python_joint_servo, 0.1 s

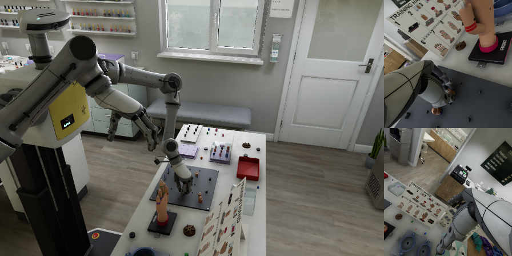R joints 69 75 -25 117 -100 102 -128, 514 -259 573, 0 0 -100, 100 0 0, 104, tips 9 -10 133, 25 112 135, 7 113 135, -11 113 131. L joints 61 49 -119 100 -12 -33 109, 533 154 23, 0 0 -100, -85 53 0, 10, tips 16 -36 134, 26 -60 135, 7 -63 136, -11 -43 68. Torso joints 886. Base. Camera 811 -812 951, -20 85 -49, 97 24 1
right.servo_j([1.212, 1.312, -0.439, 2.046, -1.743, 1.772, -2.226])
right.gripper.move(0.104)
right.move_thumb(0.009, -0.010, 0.133)
right.move_index(0.025, 0.112, 0.135)
right.move_middle(0.007, 0.113, 0.135)
right.move_ring(-0.011, 0.113, 0.131)
left.servo_j([1.070, 0.857, -2.074, 1.753, -0.218, -0.572, 1.904])
left.gripper.move(0.010)
left.move_thumb(0.016, -0.036, 0.134)
left.move_index(0.026, -0.060, 0.135)
left.move_middle(0.007, -0.063, 0.136)
left.move_ring(-0.011, -0.043, 0.068)
torso.move(0.886)
base.move(0.000, 0.000, 0.000)

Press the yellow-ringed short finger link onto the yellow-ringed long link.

left.servo_j([1.087, 0.867, -2.080, 1.778, -0.204, -0.581, 1.897])
left.gripper.move(0.000)
left.move_thumb(0.017, -0.041, 0.133)
left.move_index(0.026, -0.057, 0.134)
left.move_middle(0.007, -0.059, 0.135)
left.move_ring(-0.011, -0.044, 0.065)
